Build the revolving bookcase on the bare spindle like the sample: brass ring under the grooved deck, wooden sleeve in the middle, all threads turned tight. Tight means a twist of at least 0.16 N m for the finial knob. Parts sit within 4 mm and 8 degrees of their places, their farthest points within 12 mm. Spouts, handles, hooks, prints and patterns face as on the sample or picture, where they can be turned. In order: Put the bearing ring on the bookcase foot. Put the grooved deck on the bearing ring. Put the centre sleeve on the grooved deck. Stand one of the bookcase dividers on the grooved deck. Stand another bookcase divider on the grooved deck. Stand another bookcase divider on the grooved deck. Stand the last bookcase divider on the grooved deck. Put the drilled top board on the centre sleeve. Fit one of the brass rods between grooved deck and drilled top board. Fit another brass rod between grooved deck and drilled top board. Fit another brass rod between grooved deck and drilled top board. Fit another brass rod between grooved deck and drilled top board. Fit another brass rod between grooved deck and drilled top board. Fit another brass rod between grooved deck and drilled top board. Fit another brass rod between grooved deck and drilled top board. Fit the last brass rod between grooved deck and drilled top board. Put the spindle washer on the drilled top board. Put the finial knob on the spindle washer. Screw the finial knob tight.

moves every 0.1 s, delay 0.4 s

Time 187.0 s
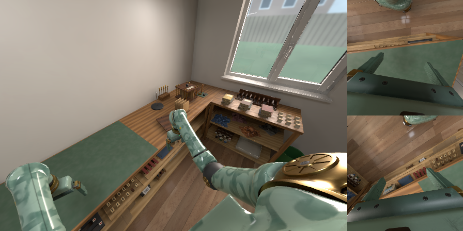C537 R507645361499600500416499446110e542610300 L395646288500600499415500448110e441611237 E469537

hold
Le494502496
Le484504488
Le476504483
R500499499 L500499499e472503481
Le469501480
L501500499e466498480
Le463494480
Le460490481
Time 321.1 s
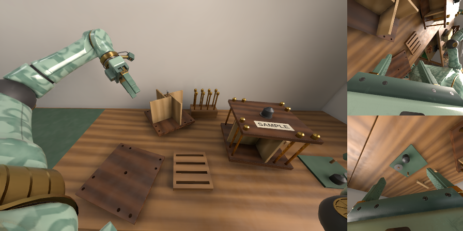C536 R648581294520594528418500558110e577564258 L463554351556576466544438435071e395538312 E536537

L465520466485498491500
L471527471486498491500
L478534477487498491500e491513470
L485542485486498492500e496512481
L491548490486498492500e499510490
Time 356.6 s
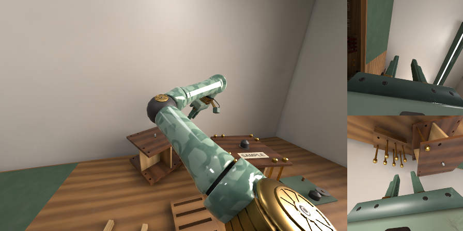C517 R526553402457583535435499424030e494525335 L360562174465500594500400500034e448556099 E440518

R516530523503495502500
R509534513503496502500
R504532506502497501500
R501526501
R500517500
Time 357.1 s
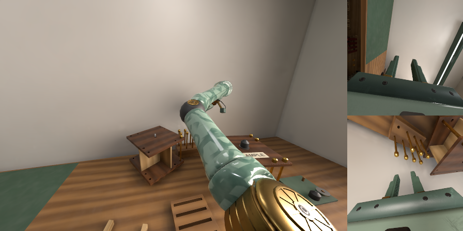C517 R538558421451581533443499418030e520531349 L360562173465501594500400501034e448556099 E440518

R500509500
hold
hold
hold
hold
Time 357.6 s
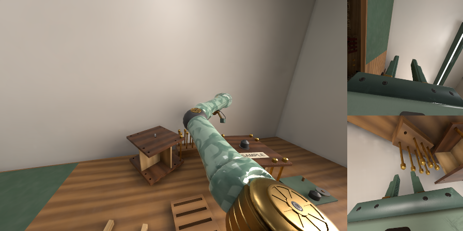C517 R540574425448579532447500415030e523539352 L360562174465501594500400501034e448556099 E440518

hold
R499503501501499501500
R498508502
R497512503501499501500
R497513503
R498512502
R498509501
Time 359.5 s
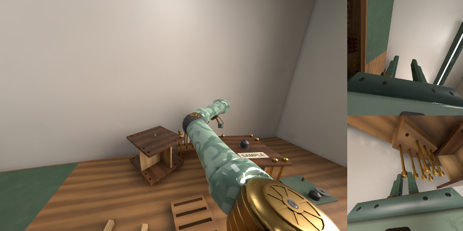C517 R538581426446578533448500415014e523544352 L360562174465501594500400501034e448556099 E440518

R500468499
R500463499
R499460499
R499455497
R498449495
R496446493
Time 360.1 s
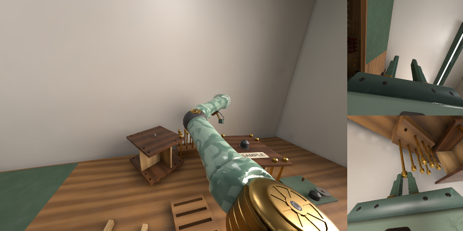C517 R538572426447578533448500415014e523540352 L360562174465501594500400501034e448556099 E440518

R493447493
R487451493
R479456494500500501500
R467464494
R458472494
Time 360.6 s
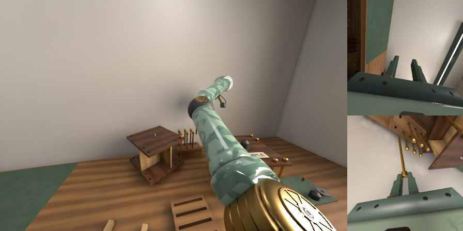C517 R537548424447578533448500415014e527527349 L360562174465500594500400500034e448556099 E440518

R450481495500500500500
R448488495
R447494496
R447497497
R447500497500500500500
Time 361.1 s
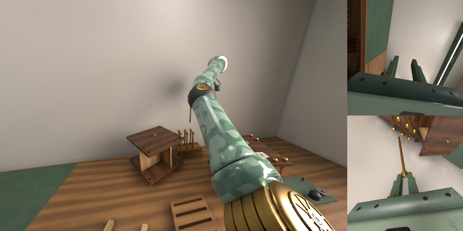C517 R524527421447578533447500415014e525517345 L360562174465501594500400501034e448556099 E440518

R448502497
R451505497
R457508497
R471514498
R484519499
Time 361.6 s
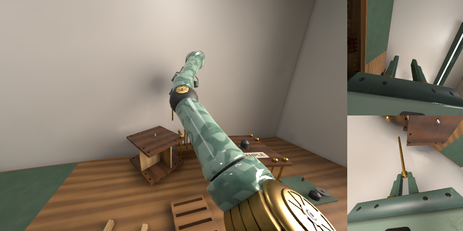C517 R496524418447578533447500415014e510519341 L360562174465501594500400501034e448556099 E440518

R494517500
R499512500
R501505499
hold
hold
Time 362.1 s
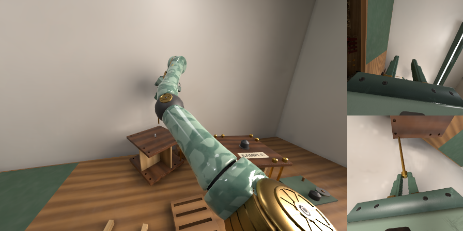C517 R477529417447578533447500415014e499525338 L360562174465501594500400501034e448556099 E440518

R501499500
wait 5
R501498499
hold
hold
hold
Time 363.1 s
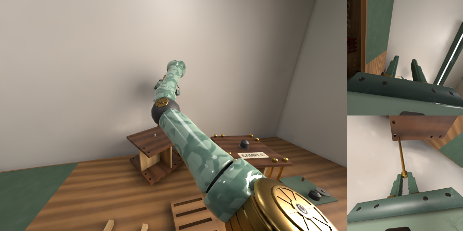C517 R476533417447578533447500415014e497527338 L360562174465501594500400501034e448556099 E440518

R504500502
R507500504
R508501504
R507503503
R504506501501500500500
R502506500
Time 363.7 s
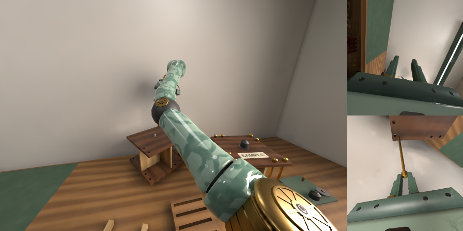C517 R476533417447578533447500415014e497527338 L360562174465501594500400501034e448556099 E440518

hold
R501501500
hold
hold
R500504499
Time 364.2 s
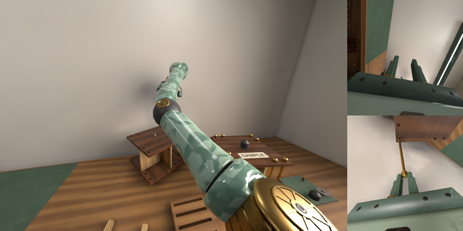C517 R479535419447578533447500415014e498529339 L360562174465501594500400501034e448556099 E440518

R500511499e492506496
R500523499
R501532499
R501537500
R501538500
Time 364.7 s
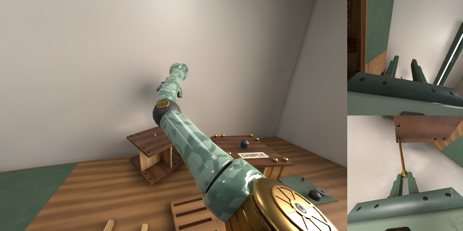C517 R479536419447578533447500415014e497529339 L360562174465501594500400501034e448556099 E440518

R501538499
R501536499
R501530499
R501524499
R501516499
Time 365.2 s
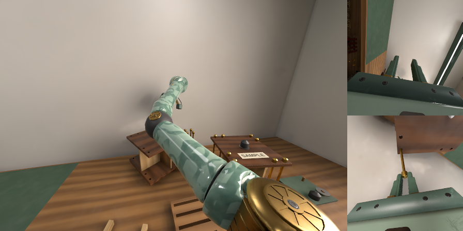C517 R479551419447578533447500415014e491540337 L360562174465501594500400501034e448556099 E440518

R501510500
R501507500
R501506500
hold
R500500499
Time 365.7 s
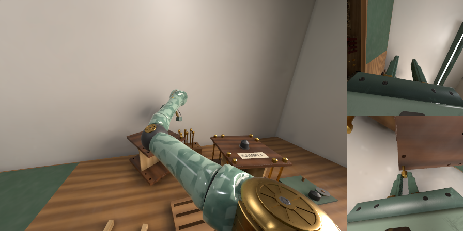C517 R479568419447578533447500415014e488549335 L360562174465501594500400501034e448556099 E440518

hold
hold
R501499500500500500515
hold
hold
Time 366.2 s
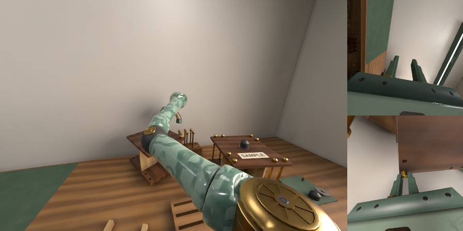C517 R479571419447578533447500415014e487551335 L360562174465501594500400501034e448556099 E440518

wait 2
R502493499
R503485498
R507473495499501499500
R512464494497502497500
R523465494495503494500
